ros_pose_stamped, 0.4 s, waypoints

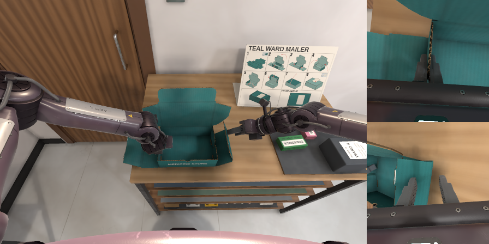R 530 -214 86, 30 56 -77, 23 -83 -51, 39. L 517 98 27, 50 2 -87, 4 -100 0, 2. Base. Head 0 53. Camera 130 -2 688, 60 0 -80, 0 -100 0
right_pose: {position: {x: 0.5303, y: -0.2137, z: 0.0860}, orientation: {x: -0.939, y: -0.070, z: -0.180, w: 0.286}}
right_gripper: {position: 0.0395}
left_pose: {position: {x: 0.5173, y: 0.0976, z: 0.0265}, orientation: {x: -0.966, y: -0.017, z: -0.259, w: 0.005}}
left_gripper: {position: 0.0025}
base: {forward: 0.0000, left: 0.0000, turn_left: 0.000}
head: {pan: -0.001, tilt: 0.919}

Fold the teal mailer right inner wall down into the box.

right_pose: {position: {x: 0.5295, y: -0.1805, z: 0.0988}, orientation: {x: -0.951, y: -0.062, z: -0.238, w: 0.188}}
right_gripper: {position: 0.0662}
left_pose: {position: {x: 0.5155, y: 0.0981, z: 0.0216}, orientation: {x: -0.964, y: -0.019, z: -0.267, w: 0.006}}
left_gripper: {position: 0.0001}
head: {pan: -0.003, tilt: 0.918}
